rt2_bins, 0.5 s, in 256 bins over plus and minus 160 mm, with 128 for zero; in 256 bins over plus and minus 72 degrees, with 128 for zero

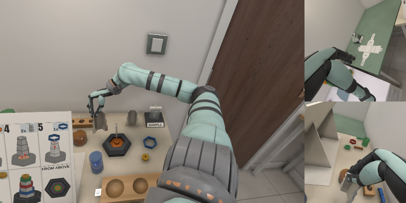R 427 -415 169, -8 46 -88, 98 18 0, 0, tips 12 34 105, 20 43 106, 5 46 105. L 307 468 399, 0 0 -100, -100 0 0, 81, tips 13 10 103, 18 -89 104, 3 -90 105. Base. Head -67 33. Camera 97 -82 576, 24 -77 -59, -91 -39 12

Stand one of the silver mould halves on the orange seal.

0 84 107 110 128 128 114 255 128 128 128 128 128 128 128 128 128 128 128 128 128 128 128 0 128 128 128 128 128 128 128 128 128 128 128 128 128 128
